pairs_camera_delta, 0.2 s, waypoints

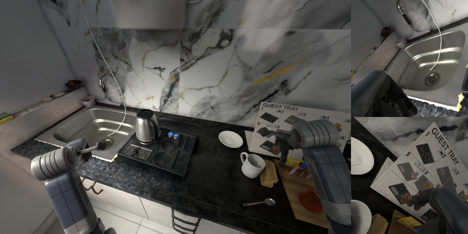R 448 151 526, 21 83 52, 45 -55 70, 86, tips 15 -3 125, 24 97 126, 6 99 125, -10 40 66, -22 39 60. L -382 169 548, -12 64 76, 48 71 -52, 0, tips 21 -44 80, 17 -48 125, 6 -44 74, -10 -40 66, -22 -39 60. Base. Camera 1473, 0 -80 -61

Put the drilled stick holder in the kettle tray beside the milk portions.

R: position x=+6 y=+1 z=+2 rotation rx=+0.9 ry=-4.7 rz=-5.4 grip=-19 thumb thumb_x=+0 thumb_y=+11 thumb_z=+0 index index_x=+0 index_y=-10 index_z=+0 middle middle_x=+0 middle_y=-12 middle_z=+0 ring ring_x=+0 ring_y=+0 ring_z=+0 little little_x=+0 little_y=+0 little_z=+0 | L: position x=+0 y=+0 z=+0 rotation rx=+0.0 ry=+0.0 rz=-0.1 thumb thumb_x=+1 thumb_y=+0 thumb_z=+0 index index_x=+0 index_y=+0 index_z=+0 middle middle_x=+0 middle_y=+0 middle_z=+0 ring ring_x=+0 ring_y=+0 ring_z=+0 little little_x=+0 little_y=+0 little_z=+0 | base forward=+0 left=+0 turn_left=+0.0
